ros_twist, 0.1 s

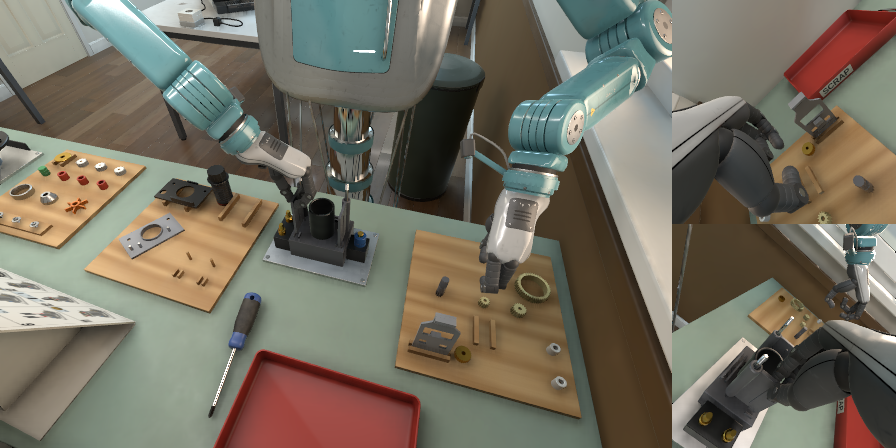R 381 -10 157, -9 2 -100, -4 100 2, 0, tips 14 39 125, 20 55 125, 4 55 125. L 444 321 142, 0 0 -100, -100 0 0, 15, tips 18 -26 106, 17 -68 107, 6 -43 74. Base. Camera 781 182 567, -65 -18 -74, -28 96 1

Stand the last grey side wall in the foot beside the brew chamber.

right_twist: {linear: {x: 0.000, y: 0.000, z: -0.009}, angular: {x: 0.00, y: 0.00, z: 0.00}}
right_gripper: {position: 0.000}
right_thumb: {thumb_x: 0.000, thumb_y: 0.000, thumb_z: 0.000}
right_index: {index_x: 0.000, index_y: 0.000, index_z: 0.000}
right_middle: {middle_x: 0.000, middle_y: 0.000, middle_z: 0.000}
left_twist: {linear: {x: 0.000, y: 0.000, z: 0.000}, angular: {x: 0.00, y: 0.00, z: 0.00}}
left_gripper: {position: 0.015}
left_thumb: {thumb_x: 0.000, thumb_y: 0.000, thumb_z: 0.000}
left_index: {index_x: 0.000, index_y: 0.000, index_z: 0.000}
left_middle: {middle_x: 0.000, middle_y: 0.000, middle_z: 0.000}
cmd_vel: {linear: {x: 0.000, y: 0.000}, angular: {z: 0.00}}
